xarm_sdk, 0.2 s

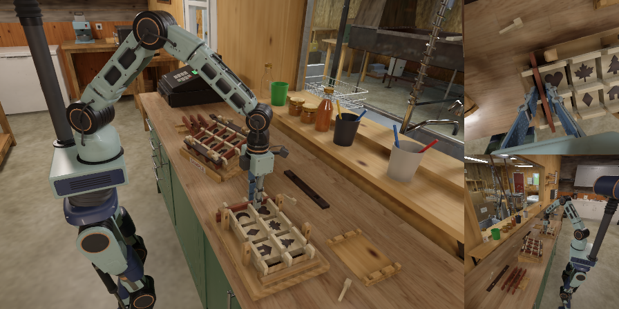R 455 -334 78, 0 -1 -100, 0 -100 1, 21. Base. Camera 88 -966 650, 36 79 -49, 92 -40 2
arm.set_servo_cartesian([455.2, -333.6, 78.5, 179.5, -0.1, 0.2])
arm.set_gripper_position(132)
base.move(0.0, 0.0, 0.0)

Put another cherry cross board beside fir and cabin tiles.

arm.set_servo_cartesian([455.2, -333.7, 82.6, 179.6, -0.1, 0.2])
base.move(0.0, -0.2, 0.0)
